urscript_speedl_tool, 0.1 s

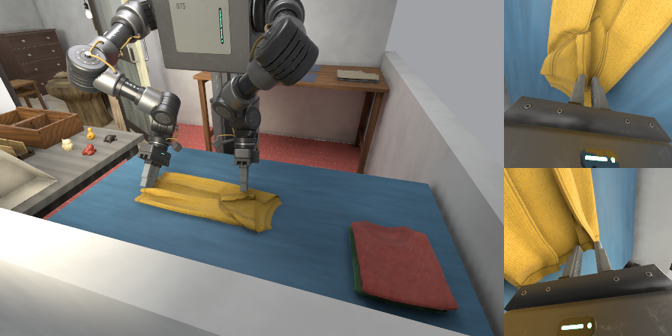R -345 492 674, -21 71 -67, -21 -70 -68, 24. L -30 482 639, -3 91 -42, 10 42 90, 12. Base. Camera 527, -1 54 84, 100 1 0

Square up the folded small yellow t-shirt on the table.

speedl(in_tool([0.002, -0.017, -0.073, 0.27, 0.00, 0.00]), a=5) # right
rq_move(189) # right
speedl(in_tool([-0.016, 0.034, -0.054, -0.43, 0.09, 0.24]), a=5) # left
rq_move(226) # left
set_base([0.000, 0.000, 0.00])
